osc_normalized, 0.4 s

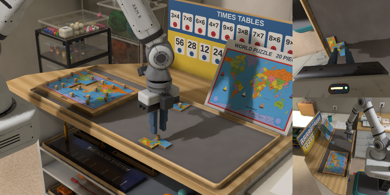R 415 -308 54, -1 0 -100, 99 -15 -1, 22. Base. Camera -355 -1034 667, 63 64 -44, 71 -71 0

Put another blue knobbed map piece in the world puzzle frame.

[0.000, -0.002, -0.129, 0.002, 0.002, -0.014, 0.88, 0.000, 0.000, 0.000]
